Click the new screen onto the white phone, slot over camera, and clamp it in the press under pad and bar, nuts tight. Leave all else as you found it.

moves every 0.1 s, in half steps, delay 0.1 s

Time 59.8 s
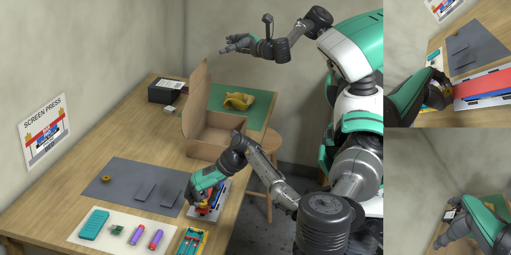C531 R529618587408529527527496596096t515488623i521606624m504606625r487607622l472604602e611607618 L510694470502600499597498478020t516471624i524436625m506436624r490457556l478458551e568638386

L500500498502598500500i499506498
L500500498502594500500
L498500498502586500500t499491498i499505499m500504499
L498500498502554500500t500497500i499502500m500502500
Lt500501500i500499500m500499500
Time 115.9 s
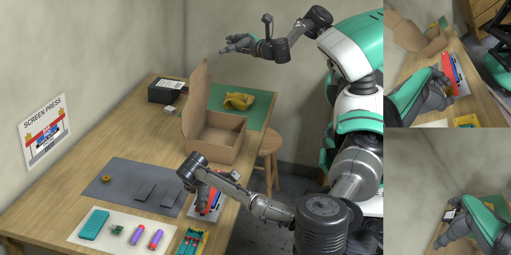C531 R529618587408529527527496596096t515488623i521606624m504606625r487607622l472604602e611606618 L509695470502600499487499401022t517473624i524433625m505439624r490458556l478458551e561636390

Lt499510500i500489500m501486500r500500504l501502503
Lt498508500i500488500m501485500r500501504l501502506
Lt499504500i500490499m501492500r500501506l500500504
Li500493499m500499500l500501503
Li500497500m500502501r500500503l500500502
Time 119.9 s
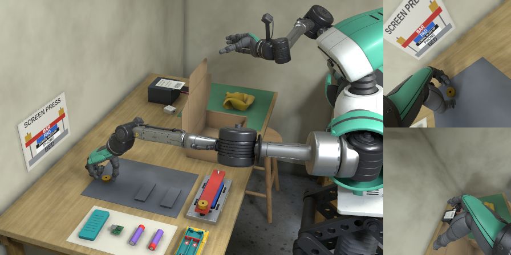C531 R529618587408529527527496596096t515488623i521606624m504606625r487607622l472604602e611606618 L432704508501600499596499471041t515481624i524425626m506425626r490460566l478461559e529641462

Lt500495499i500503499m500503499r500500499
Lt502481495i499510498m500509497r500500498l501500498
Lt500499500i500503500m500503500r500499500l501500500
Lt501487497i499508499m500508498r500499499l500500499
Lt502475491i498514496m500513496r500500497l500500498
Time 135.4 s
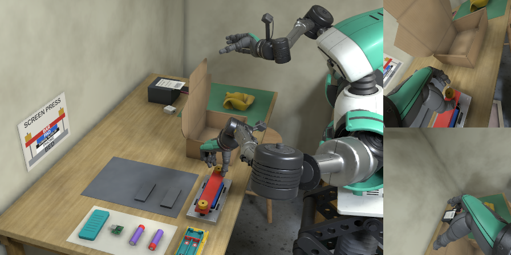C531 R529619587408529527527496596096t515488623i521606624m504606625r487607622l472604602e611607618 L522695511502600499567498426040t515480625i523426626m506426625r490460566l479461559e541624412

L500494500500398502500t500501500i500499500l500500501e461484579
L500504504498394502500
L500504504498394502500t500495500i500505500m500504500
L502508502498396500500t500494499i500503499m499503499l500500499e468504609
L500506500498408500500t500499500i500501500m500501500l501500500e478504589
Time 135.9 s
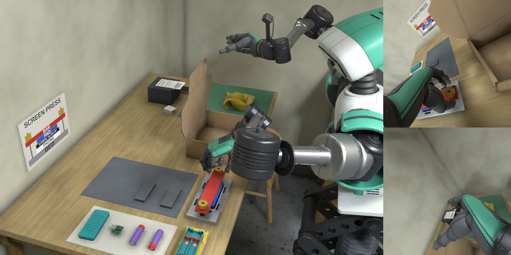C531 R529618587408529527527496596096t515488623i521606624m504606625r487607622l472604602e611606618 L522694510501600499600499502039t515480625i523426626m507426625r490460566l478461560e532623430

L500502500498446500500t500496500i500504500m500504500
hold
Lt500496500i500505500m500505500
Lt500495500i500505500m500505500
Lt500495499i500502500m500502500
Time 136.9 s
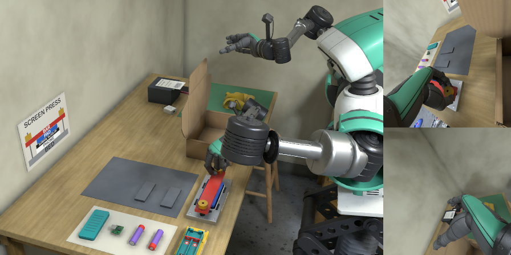C531 R529618587408529527527496596096t515488623i521606624m504606625r487607622l472604602e611607618 L522695511501600499590499543019t516470624i524437624m506436624r490460563l479461557e530623442

Lt502476492i498510498m500509497l501499498
L498498498500508502500t502478492i498509497m500508497r500500497l500500498
L498500498500532502500t501480494i498507498m500507498l500500498
L498500498500560500500t501483495i499506498m500506498r500499497l500500498
L498498498500586498500t500484495i499505498m500505498l500499498e521492417
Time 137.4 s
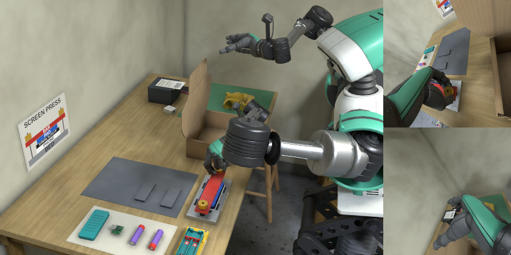C531 R529618587408529527527496596096t515488623i521606624m504606625r487607622l472604602e611607618 L522695511501600499596500529019t516471624i523437625m506436624r491460559l479461554e530623440

L498500498500604498500t500485496i499505499
L500500496502610500500t500486496m500504499r499499498l500499499e542508388
L500498496502610500500t499485496l500499499
L500498496502602500500r499499499e543508422
L500500496502596500500t498488496m500505498r500498499l500499499e534498447
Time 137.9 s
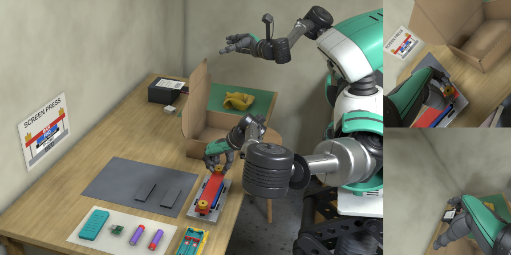C531 R529618587408529527527496596096t515488623i521606624m504606625r487607622l472604602e611607618 L523695510501600498574498433020t517470624i523435625m506435625r490458556l478459551e540624412

L498500496502588500500
L498500496502580500500t497490497
L498500498502576498500
L498500498500578498500t498489496i499508497m500507497e490532506
L498498498502582500500t498488496e484552511
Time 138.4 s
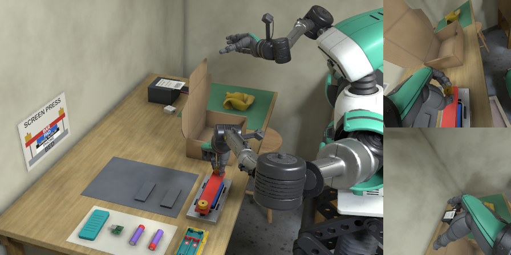C531 R529618587408529527527496596096t515488623i521606624m504606625r487607622l472604602e611607618 L522695510501600498516498401020t516470624i523435625m506434625r490457556l478458551e543625408

L498498498502586498500t498487496i499509497m500508497
L498498496502596498500t499484495i499510497m500509497
L500498498502606498500t500481493i499512496m499511496
L500498498500610498500m499512496
L500498498500610500500t501482494i498511497
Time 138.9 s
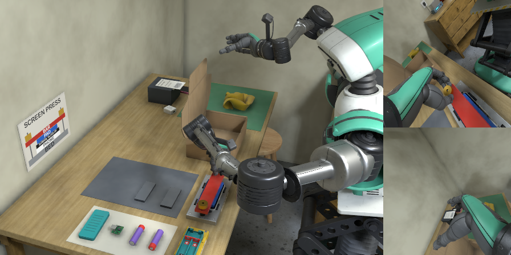C531 R529618587408529527527496596096t515488623i521606624m504606625r487607622l472604602e611607618 L522695510501600499435499424019t515469623i524436625m506434625r490457556l478458551e536635417

L500498498500610500500i498510497e466504595
L500500498500610498500i498509498e474490597
L500500498500610498500t501484495i499508498m501510496
L500498498500596500500t501489497i499505499m500507498e489490576
L500498498498556500500t500497499i500501499m500501499
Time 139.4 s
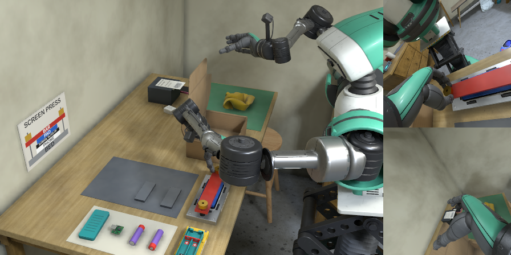C531 R529618587408529527527496596096t515488623i521606624m504606625r487607622l472604602e611606618 L522695510501600500401501515019t515470624i524437625m506435625r490457556l478458551e528636441

Lt500500499i500499500m499499500
Lt500501500i500498500m500498500
Lt500501500i500497500m500498500
Lt500501500i500497500m500497500
L502500500t500507500i500493500m500494500r500501502l500501501
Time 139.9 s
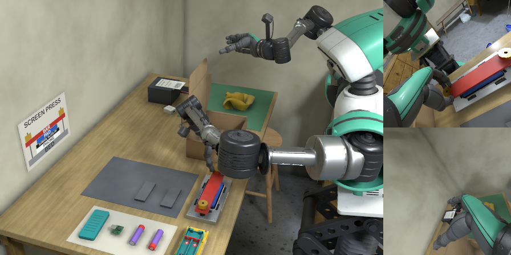C531 R529618587408529527527496596096t515488623i521606624m504606625r487607622l472604602e611607618 L522695510501600498405501530024t514472624i524434625m505432625r490457556l478458551e528635447

Lt501508500r500504504l501503503
Li500495500m501497500r500501505l500501504
Lt501503500r500501503l500501503
Lr500500506l500499504
L500498500i500499501l501501505
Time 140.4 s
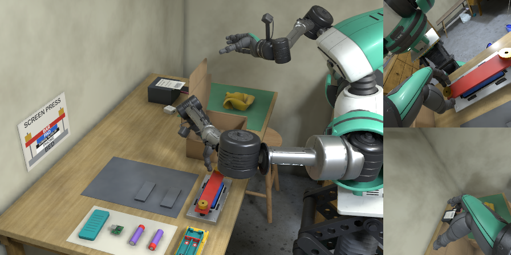C531 R529618587408529527527496596096t515488623i521606624m504606625r487607622l472604602e611607618 L522695510501600498405501530038t515480624i524428625m506427625r490459561l478460555e528635447

L500496500500488500500
L498494502500448502500r500500502
L498494504500410502500e509498436
L500494500500394500500
L502496500502392500500e524492407
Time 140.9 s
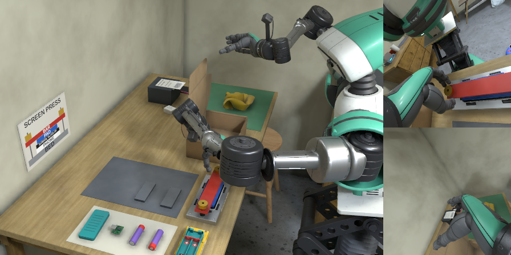C531 R529618587408529527527496596096t515488623i521606624m504606625r487607622l472604602e611607618 L521694510500600498401500486038t515480624i524427626m506427625r490460566l479461559e529636440

L502502500502390500500
L502502500500390500500
L502504500500392502500e541486416
L502502500502406502500
L502500502504444500500
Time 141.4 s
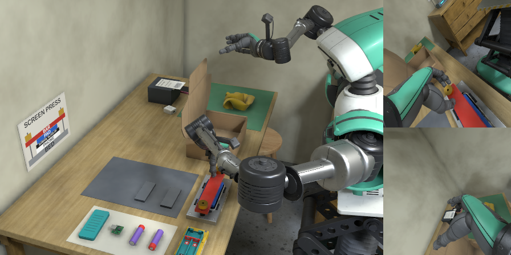C531 R529618587408529527527496596096t515488623i521606624m504606625r487607622l472604602e611606618 L522695510501600498464498407038t515480624i524427626m506427625r490460566l479461559e538632413

L502500502
hold
hold
L500500500500500502500t500497501i500504500m500503501
Lt500496500i500503499m500501500
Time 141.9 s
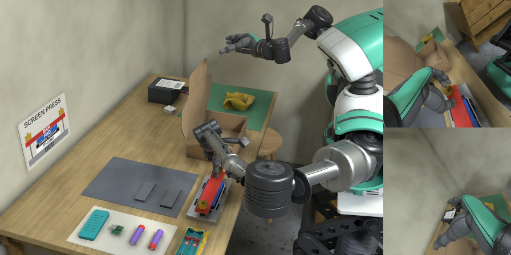C531 R529618587408529527527496596096t515488623i521606624m504606625r487607622l472604602e611606618 L522695511501600499473499404037t515480624i524427626m506428625r490460566l479461559e539632412

Lt501483497i499509498m500507498r500500498l500500498
L500500500t500497500i500505500m500504500r500500501l500500501
Lt500495501i500508501m500509501r500500501l500500501
Lt499505501i501497501m500510501l500500501
Lt500496499i500502499m500501499
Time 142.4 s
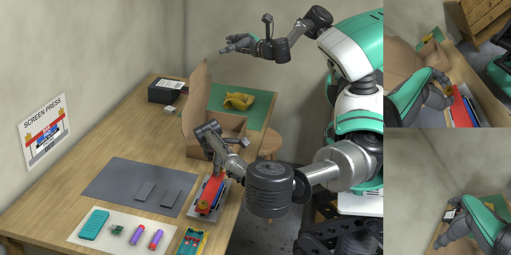C531 R529618587408529527527496596096t515488623i521606624m504606625r487607622l472604602e611606618 L522695511500600499473499404023t515473625i524434626m506436626r490460566l479461560e539632412

Lt501484495i499507497m500504497r500500497l500500498
L500502498t503471489i498514495m499509493l501500497
L500500498500506500500t502475491i498512496m499511495
L500500500500534500500t502475491i498514496m499512495r500500497l501499497
L500498500500558500500i498515496r500500497e479506535
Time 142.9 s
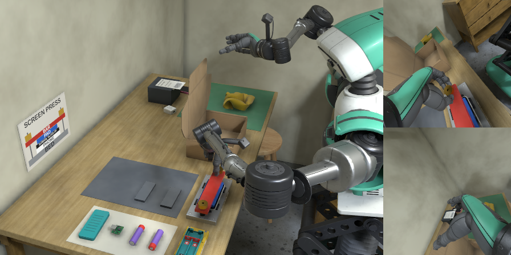C531 R529618587408529527527496596096t515488623i521606624m504606625r487607622l472604602e611606618 L522696510500600499463499407019t516469623i524435625m505437624r490460563l479461557e538633413

L500498500500544500500l501500498
L502500500500518500500r500500497l500500498
Ll500500498
Lt502474490i497515495r500500497l500500498
L500500500498504500500t503468486i497518493m501513494l500499498
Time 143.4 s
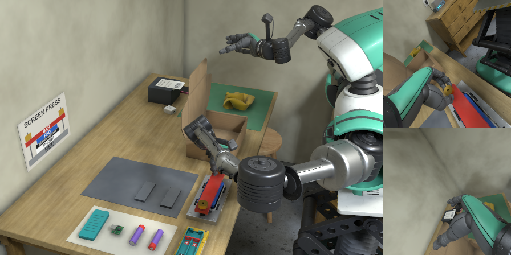C531 R529618587408529527527496596096t515488623i521606624m504606625r487607622l472604602e611606618 L522695511500600499445500416018t515470624i524436625m505438624r491460559l479460554e536634417

L500500498498532500500t504465483i496520492m500515493r499499498
L500500498500558500500t503468486i497519493m500513494
L500500498500546500500t504467485m500514494l500499499
Lt503468486m501513494r500499499
Lt502476491i497515495m501509497l500499499
